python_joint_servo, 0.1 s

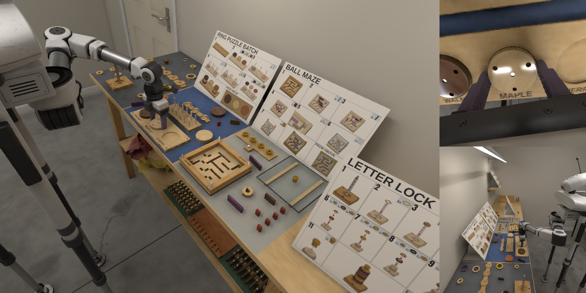R joints -77 102 93 137 84 80 114, 567 48 29, 0 0 -100, 11 -99 0, 68. Torso joints 611. Base. Camera 181 -800 696, 49 57 -66, 78 -63 4
arm.servo_j([-1.335, 1.778, 1.620, 2.387, 1.463, 1.391, 1.990])
arm.gripper.move(0.068)
torso.move(0.611)
base.move(0.000, 0.000, 0.000)

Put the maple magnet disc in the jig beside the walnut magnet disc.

arm.gripper.move(0.080)
